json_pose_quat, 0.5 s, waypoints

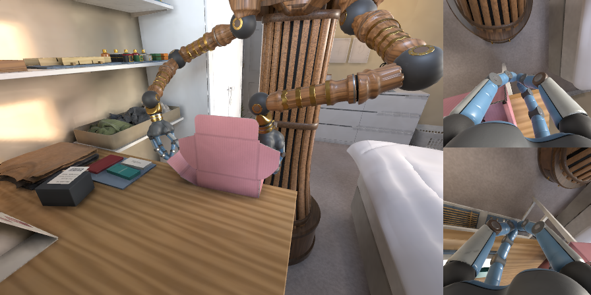R 449 -501 766, 11 29 -95, 32 90 31, 132, tips 0 -12 180, 10 2 179, -1 140 161, -12 1 180. L 440 12 798, -17 22 -96, -60 75 28, 131, tips 0 10 179, 13 0 181, 0 -140 160, -13 0 181. Base. Camera 1193 98 1235, -84 -35 -42, -38 92 -1
{"right": {"position": [0.449, -0.501, 0.766], "rotation": [0.028, 0.166, 0.973, 0.155], "gripper": 0.132, "thumb": [0.000, -0.012, 0.180], "index": [0.010, 0.002, 0.179], "middle": [-0.001, 0.140, 0.161], "ring": [-0.012, 0.001, 0.180]}, "left": {"position": [0.440, 0.012, 0.798], "rotation": [0.047, 0.328, -0.934, -0.132], "gripper": 0.131, "thumb": [0.000, 0.010, 0.179], "index": [0.013, 0.000, 0.181], "middle": [0.000, -0.140, 0.160], "ring": [-0.013, 0.000, 0.181]}, "base": [0.000, 0.000, 0.000]}

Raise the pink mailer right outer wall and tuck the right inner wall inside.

{"right": {"position": [0.440, -0.439, 0.846], "rotation": [0.020, 0.224, 0.970, 0.092], "gripper": 0.129, "thumb": [0.000, -0.010, 0.179], "index": [0.010, 0.000, 0.179], "middle": [0.001, 0.139, 0.161], "ring": [-0.010, 0.000, 0.179]}, "left": {"position": [0.438, 0.016, 0.789], "rotation": [0.063, 0.324, -0.927, -0.181], "gripper": 0.116, "index": [0.010, 0.000, 0.179], "middle": [0.001, -0.131, 0.167], "ring": [-0.010, 0.000, 0.179]}}
